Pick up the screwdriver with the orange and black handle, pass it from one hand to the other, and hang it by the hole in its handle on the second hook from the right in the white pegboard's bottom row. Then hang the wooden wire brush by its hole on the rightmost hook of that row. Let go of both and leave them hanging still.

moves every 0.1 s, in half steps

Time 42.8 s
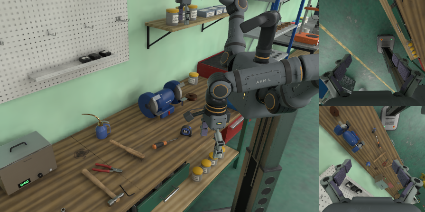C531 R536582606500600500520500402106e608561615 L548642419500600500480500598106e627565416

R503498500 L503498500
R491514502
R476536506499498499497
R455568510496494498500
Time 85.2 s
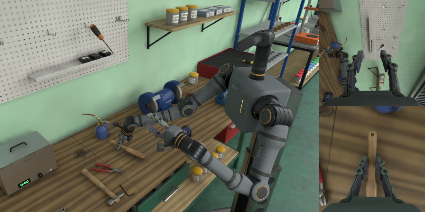C531 R446760562463590524553500584019e546690562 L497654469425491565507400494050e606706433

R510456496
R513426497
R515406502501502501500
R509390513503504503500
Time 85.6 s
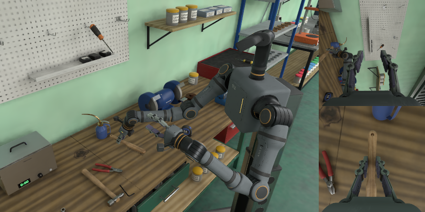C531 R448748561462589524554500584019e550694563 L497653469425491565507400494050e606706433

R504384529504506504500
R496378544505508503500
R497376554507508505500
R498372558507508505500
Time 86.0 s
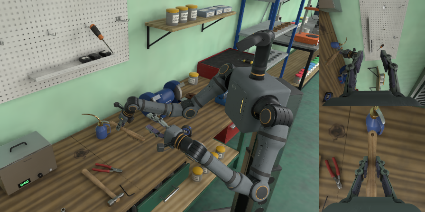C531 R448727568460587528557500582019e550694565 L497654469425491565507400494050e606706433

R503372561507510507500
R509370561507510507500
R513374563508512509500
R514374565509512508500
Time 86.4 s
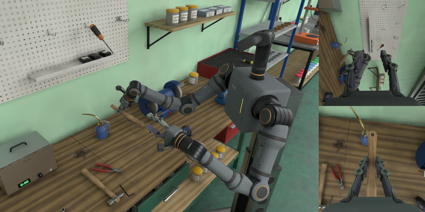C531 R449705579458584534562500579019e547692570 L497653469425491565507400494050e606706433

R514374565509512508500
R514374567508510509500
R514374567509510510500
R516376569509510510500
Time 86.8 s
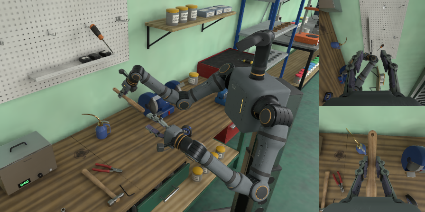C531 R451683590455580541566499575019e543687576 L497654469425491565507400494050e606706433

R516378569508510512500
R514378570509508513500
R514378570509508513500
R516380569509508513500
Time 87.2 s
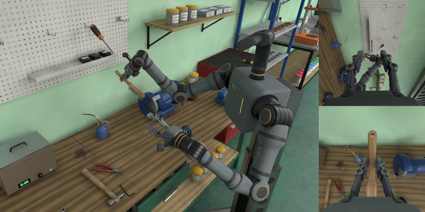C531 R453662603451574547570501571019e538679583 L497653470425491565507400494050e606706433

R517380570509506513500
R518380569509506513500
R521380569510504515500
R524382569510504515500
